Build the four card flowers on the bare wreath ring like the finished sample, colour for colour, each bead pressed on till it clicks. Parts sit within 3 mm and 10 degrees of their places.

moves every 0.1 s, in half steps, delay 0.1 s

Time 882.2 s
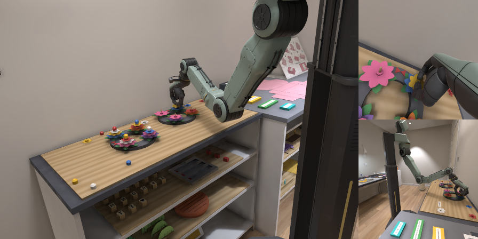C521 R494617596500600500455500589002t523541629i525569631m508554576r486551568e546590499

Rt500501500i500500501
Rt500499500i500501500
hold
Rt500498500i500502499
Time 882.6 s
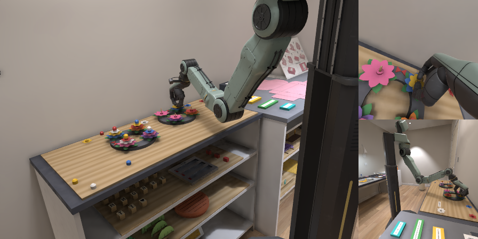C521 R494618596500600500455500589002t522541629i525569632m508554576r486551568e547590499

Rt500496500i499505500m500499505r500499504
Rt500497500i499505500m500499507r500499506
Rt500499500m500500507r501499506
Rm500500507r501499506
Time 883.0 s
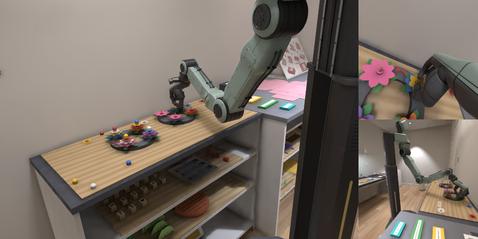C521 R494618596500600500455500589006t522538629i524573631m508553578r486551570e547590499

Rm500499506r500499505
Rm500499505r500499504
Rr500499503
hold
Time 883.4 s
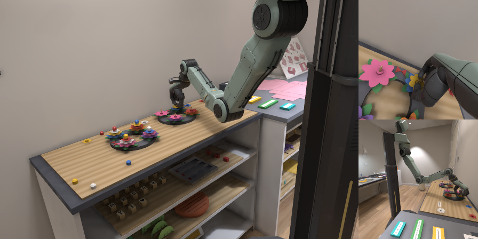C521 R494618597500600500455500589007t522538629i524575631m508553587r486549578e547590499

Rm500500501
hold
R502488499
R502466499
R524460500
